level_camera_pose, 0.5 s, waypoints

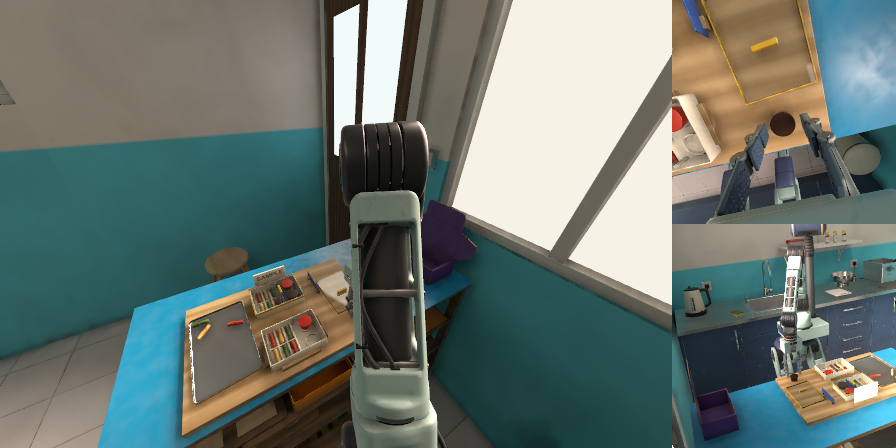R 78 613 494, 0 100 -1, 88 0 48, 54. Base. Camera 687, 0 51 86, 100 0 0
R520653374500600499588500548054 B500500500

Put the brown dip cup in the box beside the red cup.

R519656373
